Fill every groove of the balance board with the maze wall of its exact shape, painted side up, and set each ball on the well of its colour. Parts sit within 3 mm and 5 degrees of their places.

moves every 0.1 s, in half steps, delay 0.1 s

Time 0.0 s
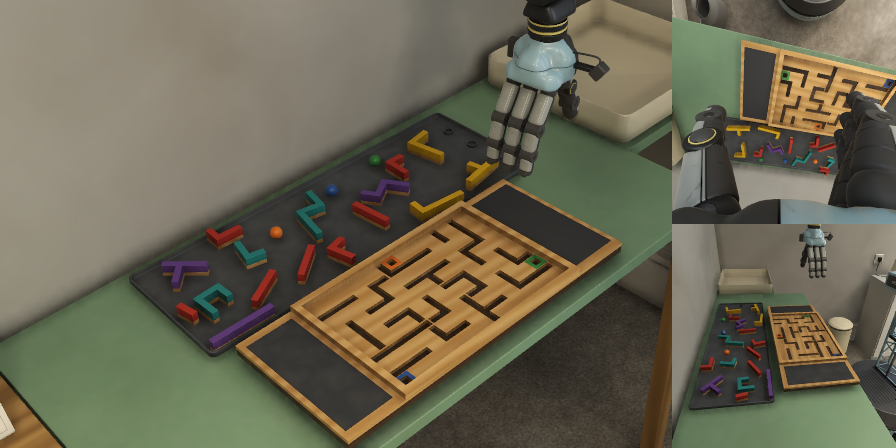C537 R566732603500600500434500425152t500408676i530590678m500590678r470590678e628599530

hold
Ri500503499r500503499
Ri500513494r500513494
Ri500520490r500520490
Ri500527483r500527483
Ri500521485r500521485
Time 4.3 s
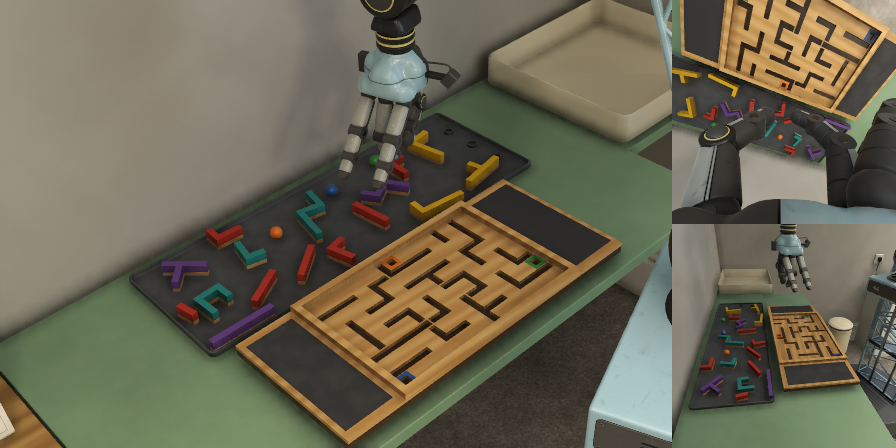C537 R508733603500600500447500415020t500476676i530623658m500519677r470623658e584599545

R404538493497558503500
R388560492497568503500
R382588489497572503500
R382608489499572504500
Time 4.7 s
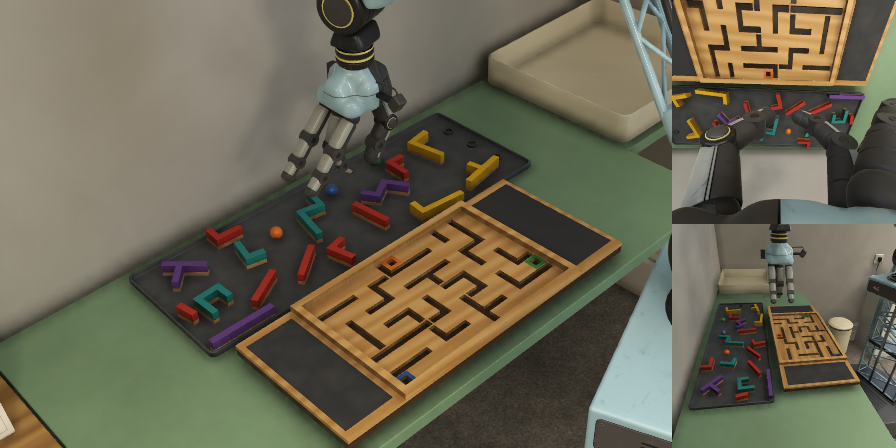C537 R489740602498600498419497442021t500476676i530623659m500521678r470623659e571606551

R384622490500570506500
R384626490502570507500
R388628489502568507500
R394624489502566507500
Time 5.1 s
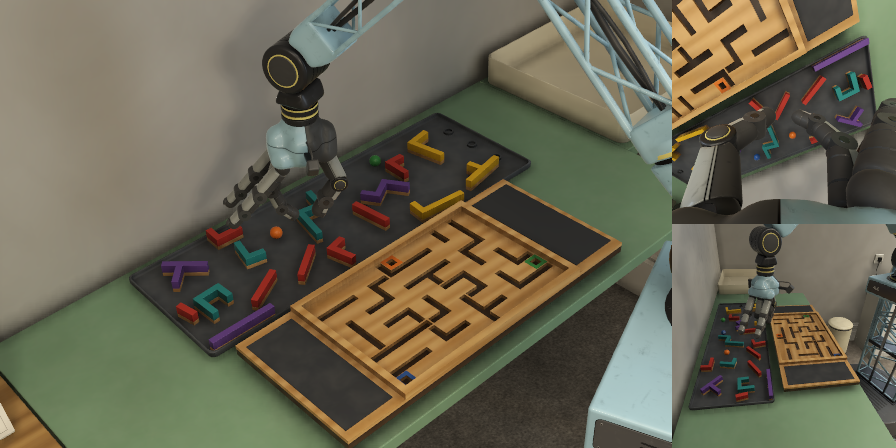C537 R465764600495600499401495490021t500476676i530623659m500521678r470623659e546622557

R414610491503554506500
R436592494503540506500
R463564498503522506500
R484542502503510503500i500503497
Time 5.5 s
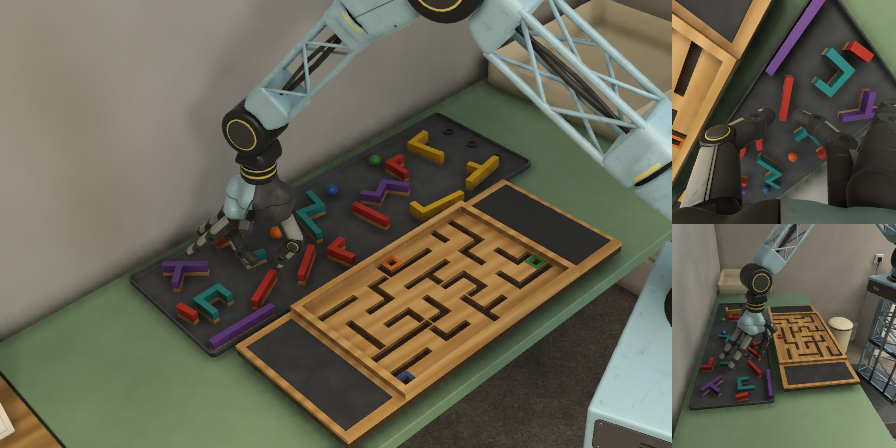C537 R446787598493600501405493529021t500477676i530623659m500521678r470623659e526640555

R496518501
R500506500
hold
hold
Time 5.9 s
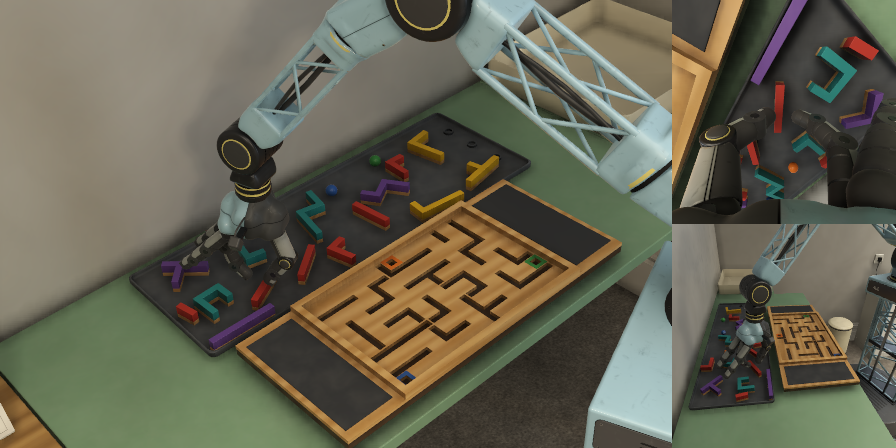C537 R444793598492600503406492533021t500477676i530622659m500521678r470623659e522644555

hold
R504502501
R507504504500502500500
R510506504
